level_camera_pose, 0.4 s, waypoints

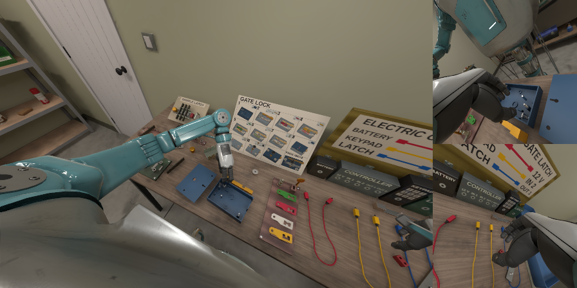R 508 468 67, 0 100 -1, 88 0 48, 38, tips 15 20 125, 21 74 125, 4 73 125. L 28 515 292, -1 98 -18, -31 17 94, 30, tips 15 -24 124, 21 -69 125, 4 -69 125. Base. Camera 618, 0 75 67, 100 0 0
R627617267500600499588500548038t500500500i500500500m500500500 L507629323499598482469517594030t500500500i500500500m500500500 B500500500

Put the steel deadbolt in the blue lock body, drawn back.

Rt500500499 L515635317498599486516514598030
